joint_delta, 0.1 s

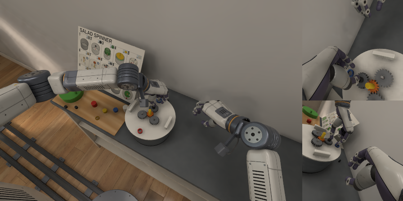R joints 33 46 -27 95 91 -59 -43, 580 -207 198, 17 30 -94, 47 81 35, 27, tips 15 26 124, 24 68 126, 6 68 125, -9 40 66, -21 39 60. L joints 61 22 -70 92 48 -65 26, 583 -23 161, 0 0 -100, -77 64 0, 11, tips 15 -28 124, 15 -66 125, 6 -43 74, -10 -40 66, -21 -39 59. Torso joints 811. Base. Camera 241 -194 753, 47 29 -83, 49 -87 -2

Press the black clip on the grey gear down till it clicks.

R501499500497501499498499t500499500i500500500m500500500r500500500l500500500 L494496497491495508498499t500500500i500500500m500500500r500500499l501500499 B500500500
